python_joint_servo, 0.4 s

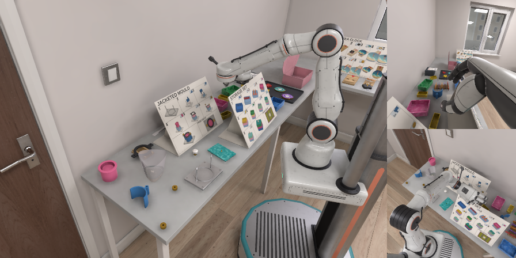R joints 11 5 117 -97 96 127, 476 -337 292, 20 -60 -77, -64 -67 36, 71, tips 21 18 177, 34 110 178, 9 111 178, -14 57 94, -30 55 85. Torso joints 461. Base. Camera 381 1045 879, 19 -81 -56, -97 -23 1
arm.servo_j([0.189, 0.095, 2.034, -1.700, 1.684, 2.211])
arm.gripper.move(0.071)
arm.move_thumb(0.021, 0.018, 0.177)
arm.move_index(0.034, 0.110, 0.178)
arm.move_middle(0.009, 0.111, 0.178)
arm.move_ring(-0.014, 0.057, 0.094)
arm.move_little(-0.030, 0.055, 0.085)
torso.move(0.461)
base.move(0.000, 0.000, 0.000)

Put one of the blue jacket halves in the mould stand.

arm.servo_j([0.519, 0.114, 1.944, -1.449, 1.176, 1.744])
arm.gripper.move(0.037)
arm.move_thumb(0.021, 0.034, 0.177)
arm.move_index(0.034, 0.090, 0.178)
arm.move_middle(0.009, 0.091, 0.178)
